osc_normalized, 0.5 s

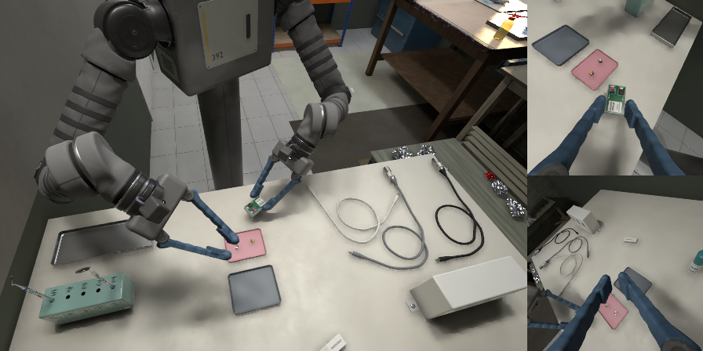R 530 -326 193, 61 46 -65, 40 -88 -24, 13. L 424 -149 54, -3 -66 -75, -100 -3 6, 33. Camera 716 -414 643, -46 42 -78, 64 77 3

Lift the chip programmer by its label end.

[0.071, 0.215, -0.244, -0.154, 0.170, -0.024, 0.80, 0.391, -0.435, 0.253, 0.107, 0.303, 0.379, 0.62]
